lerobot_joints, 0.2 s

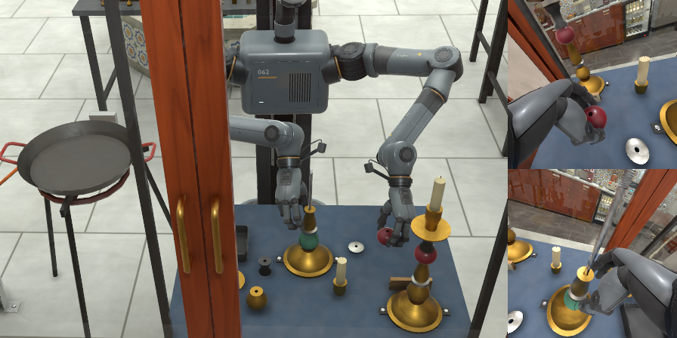R joints 79 41 -62 89 -128 78 -89, 627 34 163, 11 29 -95, 94 -35 0, 55, tips 17 11 124, 27 82 124, 6 82 124, -13 40 66. L joints 83 86 -101 115 49 -38 99, 632 268 98, 11 -29 -95, -94 -35 0, 47, tips 17 -14 124, 26 -77 125, 6 -77 124, -13 -42 57. Torso joints 520. Base. Camera 1890 -47 1314, -79 -3 -61, -1 100 -3
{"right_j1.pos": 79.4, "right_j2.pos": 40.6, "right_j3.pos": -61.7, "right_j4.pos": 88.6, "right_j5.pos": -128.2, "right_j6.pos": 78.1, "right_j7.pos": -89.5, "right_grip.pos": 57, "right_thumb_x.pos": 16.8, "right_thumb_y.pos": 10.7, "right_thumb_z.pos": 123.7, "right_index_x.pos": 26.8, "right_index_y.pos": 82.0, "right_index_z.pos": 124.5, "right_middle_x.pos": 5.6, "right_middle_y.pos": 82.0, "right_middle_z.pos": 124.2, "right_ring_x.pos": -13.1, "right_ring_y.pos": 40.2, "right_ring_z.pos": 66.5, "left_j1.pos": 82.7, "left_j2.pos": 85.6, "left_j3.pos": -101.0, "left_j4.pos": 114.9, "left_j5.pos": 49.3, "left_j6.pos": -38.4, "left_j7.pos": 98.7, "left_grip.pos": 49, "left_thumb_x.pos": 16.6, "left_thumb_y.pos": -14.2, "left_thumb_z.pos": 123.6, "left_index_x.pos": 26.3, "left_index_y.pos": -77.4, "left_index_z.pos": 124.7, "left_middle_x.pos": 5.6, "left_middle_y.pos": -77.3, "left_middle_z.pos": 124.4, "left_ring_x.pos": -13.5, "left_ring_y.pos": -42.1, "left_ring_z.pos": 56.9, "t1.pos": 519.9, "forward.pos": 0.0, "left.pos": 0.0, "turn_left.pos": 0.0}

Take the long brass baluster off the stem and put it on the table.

{"right_j1.pos": 79.6, "right_j2.pos": 38.7, "right_j3.pos": -62.3, "right_j4.pos": 86.8, "right_j5.pos": -129.0, "right_j6.pos": 77.6, "right_j7.pos": -89.2, "right_grip.pos": 57, "right_thumb_x.pos": 16.9, "right_thumb_y.pos": 10.5, "right_thumb_z.pos": 123.7, "right_index_x.pos": 27.3, "right_index_y.pos": 82.1, "right_index_z.pos": 124.5, "right_middle_x.pos": 5.6, "right_middle_y.pos": 82.1, "right_middle_z.pos": 124.2, "right_ring_x.pos": -13.3, "right_ring_y.pos": 40.0, "right_ring_z.pos": 65.7, "left_j1.pos": 77.5, "left_j2.pos": 82.9, "left_j3.pos": -102.5, "left_j4.pos": 111.6, "left_j5.pos": 40.5, "left_j6.pos": -34.5, "left_j7.pos": 104.9, "left_grip.pos": 33, "left_thumb_x.pos": 17.8, "left_thumb_y.pos": -30.1, "left_thumb_z.pos": 120.7, "left_index_x.pos": 25.4, "left_index_y.pos": -69.0, "left_index_z.pos": 123.6, "left_middle_x.pos": 5.6, "left_middle_y.pos": -68.9, "left_middle_z.pos": 122.4, "left_ring_x.pos": -13.3, "left_ring_y.pos": -41.4, "left_ring_z.pos": 57.5, "t1.pos": 520.7, "forward.pos": 0.0, "left.pos": 0.0, "turn_left.pos": 0.0}
